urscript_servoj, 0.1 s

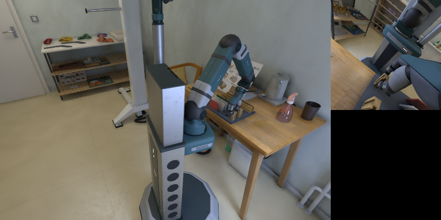R joints -21 31 107 80 -168, 398 108 813, 2 -13 -99, -98 -20 0, 5, tips 15 32 124, 16 59 125, 7 44 71. Torso joints 499. Base. Camera -300 -651 1475, 26 79 -56, 95 -32 -2
servoj([-0.3694, 0.5424, 1.8604, 1.3983, -2.9313])
rq_move(242)
set_thumb([0.015, 0.032, 0.124])
set_index([0.016, 0.059, 0.125])
set_middle([0.007, 0.044, 0.071])
set_torso([0.499])
set_base([0.000, 0.000, 0.0000])

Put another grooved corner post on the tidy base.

rq_move(255)
set_thumb([0.016, 0.041, 0.121])
set_index([0.017, 0.051, 0.122])
set_middle([0.007, 0.044, 0.068])
set_base([0.000, 0.000, -0.0002])
